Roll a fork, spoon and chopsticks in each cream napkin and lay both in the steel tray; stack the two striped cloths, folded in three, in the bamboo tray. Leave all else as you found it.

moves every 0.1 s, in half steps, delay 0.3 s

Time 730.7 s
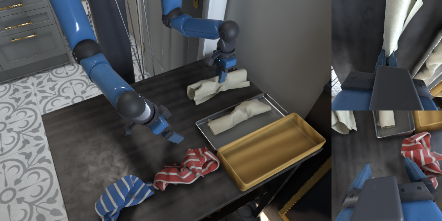C550 R508680381551582526546500411094e435638432 L560689452502600497545497411010e510651514

L501490498498500499500
hold
hold
hold
hold
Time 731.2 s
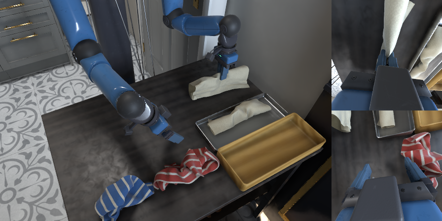C550 R508680381551582526546500411094e435638432 L561684451503600496545495411010e511650513

hold
hold
hold
hold
L503496486
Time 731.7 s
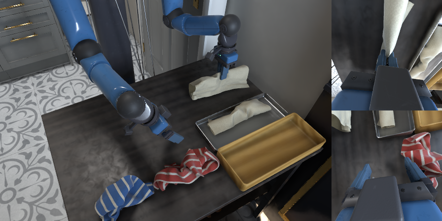C550 R508680381551582526546500411094e435638432 L561684451503600495545495411010e511650513

L507494470
L509494464
L508496466
L507494468
L507492468
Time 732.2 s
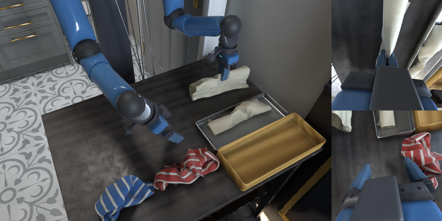C550 R508680381551582526546500411094e435638432 L561683448503600495545495411010e513650510

L508494466
L508494466
L508494471
L507496474499500502500
L505496482
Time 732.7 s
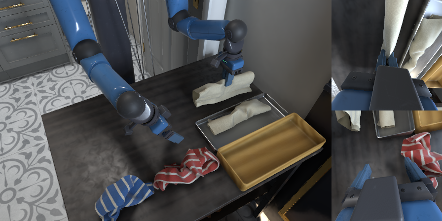C550 R508680381551582526546500411094e435638432 L564682438503600496545495411010e518648503

L503496490
hold
hold
hold
hold
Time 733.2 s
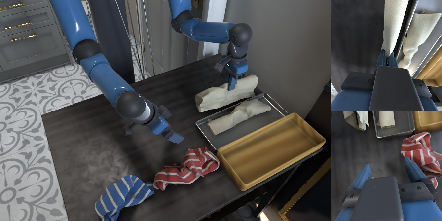C550 R508680381551582526546500411094e435638432 L566681432502600495545495411010e521647498

hold
hold
hold
hold
L496498500496500507500
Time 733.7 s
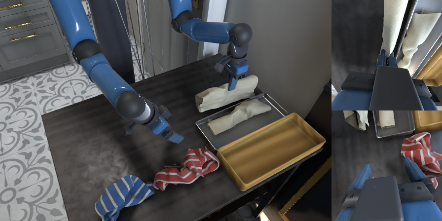C550 R508680381551582526546500411094e435638432 L566681432502600495545495411010e521647498

L491496500492500512500
L491496500490500515500
L490496502490500515500
L488494501491500513500
L486494502494498512500
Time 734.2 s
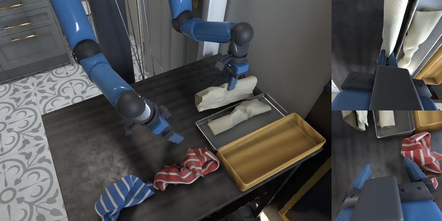C550 R508680381551582526546500411094e435638432 L565681432498600492546494411010e521647498

L478498504495500509500
L469500504495500504500
L463500506
L462500508
L461500509
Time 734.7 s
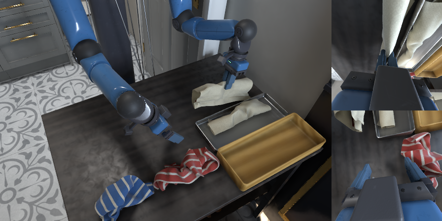C550 R508680381551582526546500411094e435638432 L561680432486598485547493412010e521647501

L461500507497500501500
L461502507
L461502507498500499500
L461500507
L461500509
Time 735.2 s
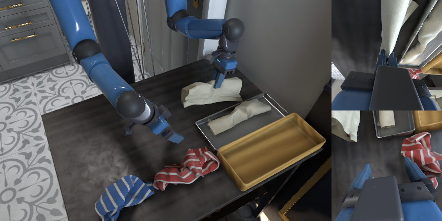C550 R508680381551582526546500411094e435638432 L550681434485598483547492412010e515649506

L462500508
L461502507497500501500
L465502507498500499500
L470504507
L478508504503500499500
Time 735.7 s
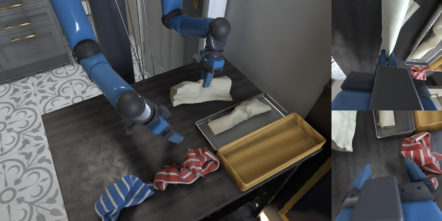C550 R508680381551582526546500411094e435638432 L540681436486597482547491412010e510650512

L485512503
L492514503504500497500
L495516504504500497500
L498516504505500498500
L498516504505500498500
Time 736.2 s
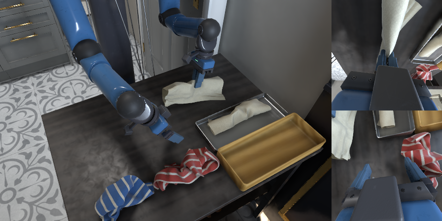C550 R508680381551582526546500411094e435638432 L532684438487598483547491412010e507651516

L496516503504502497500
L496516503505502496500
L499516502506500496500
L501514503505500496500
L499512502505500496500
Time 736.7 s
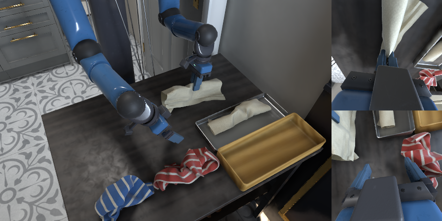C550 R508680381551582526546500411094e435638432 L531688438489599487546494412010e507651517

L499514502505500496500
L502514501505500496500
L502514501505500496500
L502512501505500496500
L501512503505500496500
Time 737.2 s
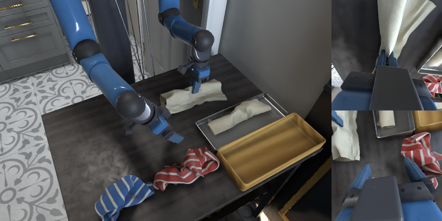C550 R508680381551582526546500411094e435638432 L531693439494600492546496411010e507651516

L501514503505500496500
L501516503506500496500
L500520504506500496500
L502512501504500497500
L500508500
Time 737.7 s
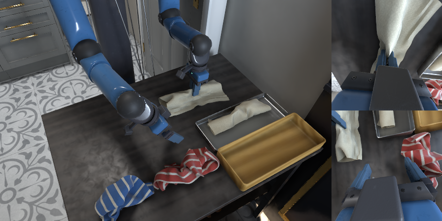C550 R508680381551582526546500411094e435638432 L532696439498600496546498411010e507651515

L500506500501500498500
hold
hold
hold
hold
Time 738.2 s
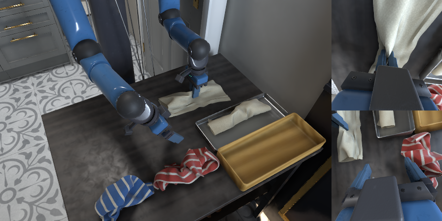C550 R508680381551582526546500411094e435638432 L532699439500600500546500411010e507651514

hold
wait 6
L500500500
hold
hold
hold
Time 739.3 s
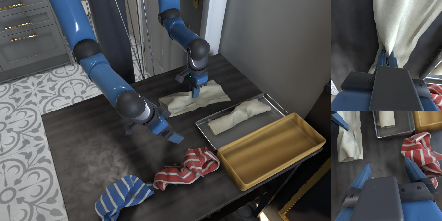C550 R508680381551582526546500411094e435638432 L532699439501600500546500411010e507651514

hold
L500500500
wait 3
R483502511499500502497 L499502502500500500510
R466504523498500504500 L501502503500500500513
R459504528497500505500 L500502504
R459502528497500505500 L499502502500500500524
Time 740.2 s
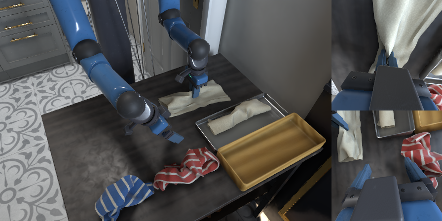C550 R508680381551582526546500411094e435638432 L532699439500600500546500411010e507651514

R460504529497500505497 L499500502
R462504526497500505500
R465504525498500504497 L500496500
R468504522498500504500 L500492500
R477502515498500504497 L502484501
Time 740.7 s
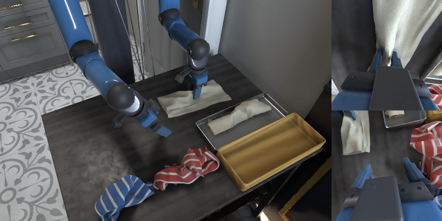C550 R497681388547585524545500411089e428644441 L532699439500600500546500411034e507651515

R487500507 L503476499
R496500503500500500497 L503472499
L504470500
R500500500502500501497 L511470501
L519472503501500498497
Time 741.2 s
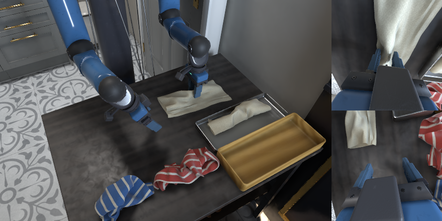C550 R490681393545587522545499411083e424646447 L532695440500600500546500411034e507651514

R500500500500500500497 L542478506501500494500
L564484511500502491500
R502500501500500500497 L579488513499502488500
L587490515500500487500
R500498500500498500497 L588490516500500487500
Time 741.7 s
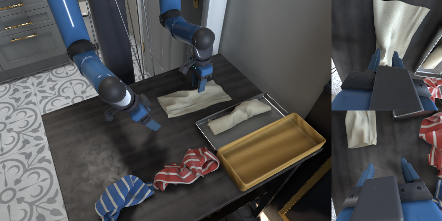C550 R490681392545587522545500411074e424646447 L537688440502600500546499411034e508651512

L587492518502500487500
R499500502500500500497 L582492515502502487495
R499500502 L572492512499502488500
R500500500500500500497 L547494509500500491500
L524498506
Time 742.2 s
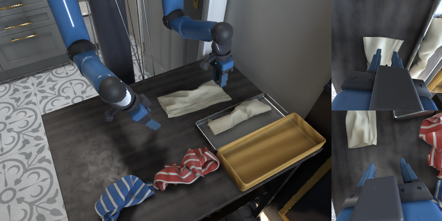C550 R490681393545587523546500411068e424646446 L560685444513599500545495411031e512650509

L510498503
hold
hold
hold
R501498498 L501500498
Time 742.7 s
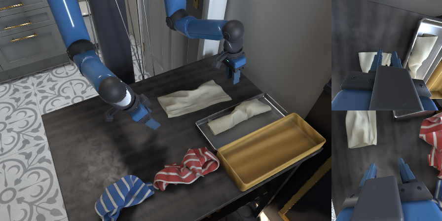C550 R490681393545587523546500411062e424646447 L572684447519598500544492410026e515649507

R503498495 L503500495 B497500500
R505500491 L505500489 B494500500
R506500488 L506498488 B492500500
R510498485 L508498484 B490500499
R513498480 L511498479 B488499499
R515498476 L514500478 B486499500
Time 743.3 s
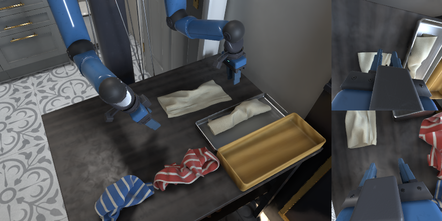C550 R490682392545587523546500411062e424646447 L572684446519598501544492410026e515649507

R513498475 L515500476 B486500500
R513500475 L515498476 B485500499
R515500476 L514498478 B486500499
R514498478 L511500479 B487500500
R512498481 L510500480 B489500500
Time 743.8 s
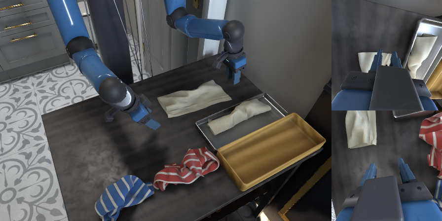C550 R490681392545586523545500411062e424643447 L572684446519598501544492410026e516648508

R511500483 L511500483 B490499500
R507500486 L509500487 B492499500
R505500491 L505498491 B495500500
R502500496
L501500498
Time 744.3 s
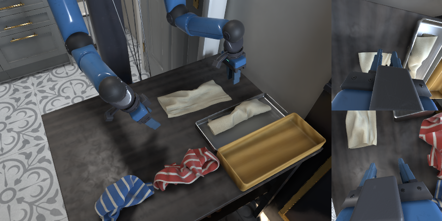C550 R490681393545587523545500411062e424640448 L572684447519598500544492410026e516646509

hold
hold
hold
hold
R520510517496500507497 L491510491500500504497
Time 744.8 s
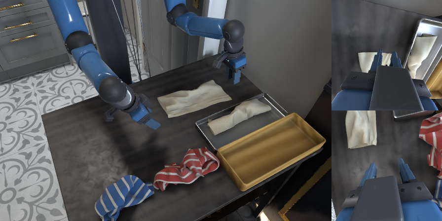C550 R490681392545587523545500411062e424639448 L572684446519598500543492410026e516645509

R543524535492500516500 L485522481499500511500
R551530542490500520500 L482528478500500513500
R551528542491500518497 L481526479500498513500
R549526541491500518500 L480526478498498513500
R547526540491500518497 L480524478498500513500
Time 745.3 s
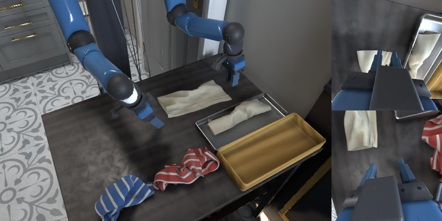C550 R495684396540590520545500411059e426640450 L570686444515599500544494410026e516645508

R544524536490500515500 L481522479499500511500
R538520531491500513497 L484520483500500509500
R527514523495500511500 L490514488499500506500
R513508514497500505497 L495506493
R504502505499500502500 L497502496499500502500
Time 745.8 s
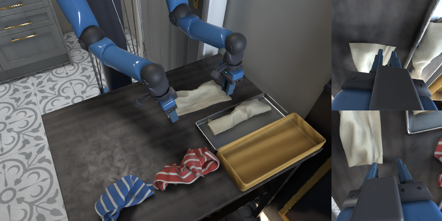C550 R508692407524596512545500411053e436638454 L565694438503600500545498411023e518643504

R500500500500500500497
R500498500
R500498500500500500497
hold
R500500500500500500497
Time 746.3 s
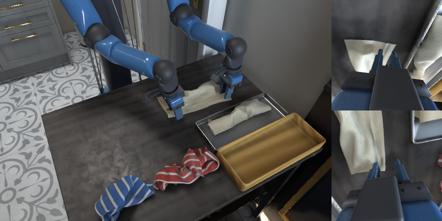C550 R512694410518598509546500411044e439637455 L564696436500600500545500411023e519642503

hold
R500500500500500500497
hold
R500498500500500500497
hold
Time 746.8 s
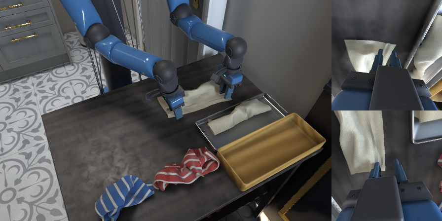C550 R512694410518598509546500411038e439637455 L564696436500600500545500411023e519642503

R499498502500500500497
hold
R500500500500500500497
hold
R500500500500500500497
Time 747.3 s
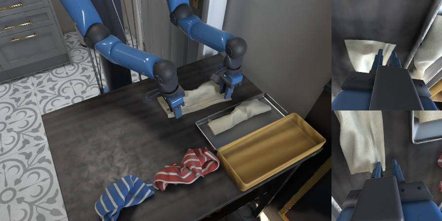C550 R512694410518598509546500411029e439637455 L564696436500600500545500411023e519642503

R502506501 L500504500
R504516500 L500512500
R507520499 L502516501502498501500
R506520501 L502514501
R506514501 L500510500
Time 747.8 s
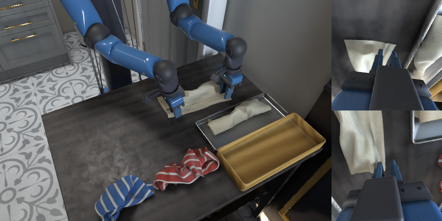C550 R512694410518598509546500411023e439637455 L564696436500600500545500411023e519642503

R504508500 L499506502
L499502502
L500500500
hold
hold
